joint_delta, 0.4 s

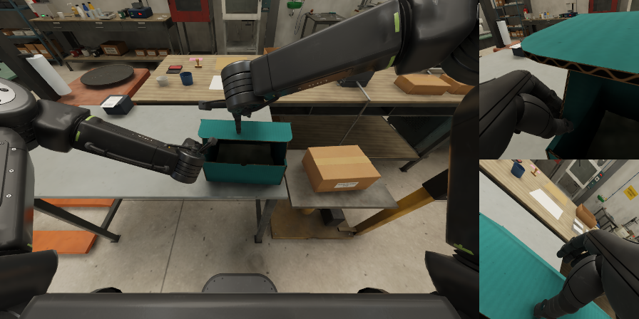R joints 130 14 -120 109 -108 65 -77, 529 2 287, 17 -1 -99, 98 -6 17, 67, tips 12 -1 104, 17 79 105, 3 79 105, -10 79 102, -24 80 90. L joints 109 35 -131 127 29 -81 170, 528 133 161, 53 -32 -78, -65 -75 -13, 3, tips 12 -27 106, 21 -46 107, 5 -40 103, -8 -36 47, -19 -36 43. Torso joints 762. Base. Head 0 50. Camera 131 1 578, 64 0 -77, 0 -100 0

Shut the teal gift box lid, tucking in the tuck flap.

R477492486497472492519499t499501500i500499500m500500500r500501500l501500500 L504504500502501507494497t498481494i498509497m500500500r500500500l500500500 B500500500 E501500
